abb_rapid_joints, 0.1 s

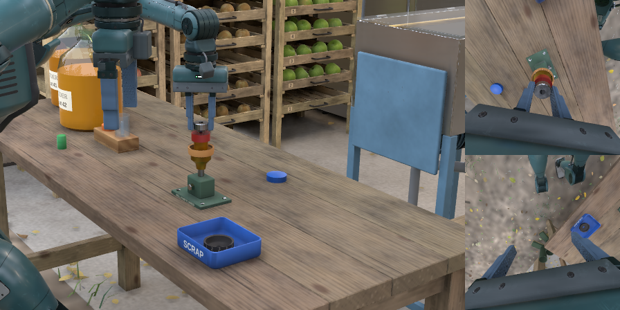R joints 114 51 -85 119 -65 102 -108, 353 -184 327, 1 0 -100, 0 100 0, 110. L joints 103 67 -106 114 93 -84 139, 407 304 167, 0 0 -100, -100 -4 0, 32. Torso joints 320. Base. Camera 606 -1254 622, -8 95 -32, 100 9 1
T_ROB_R: MoveAbsJ [114.0,50.5,-85.4,118.8,-65.2,102.1,-108.3], vmax, fine, tool0;
T_ROB_R: g_MoveTo 110.0;
T_ROB_L: MoveAbsJ [103.4,67.1,-105.9,114.3,93.2,-84.4,138.7], vmax, fine, tool0;
T_ROB_L: g_MoveTo 31.5;
Set_torso [320.0];
Set_base [0.0,0.0,0.0];

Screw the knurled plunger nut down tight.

T_ROB_L: MoveAbsJ [102.2,67.2,-104.4,114.2,93.0,-85.0,115.2], vmax, fine, tool0;
T_ROB_L: g_MoveTo 0.1;
Set_base [-0.2,-0.1,0.0];
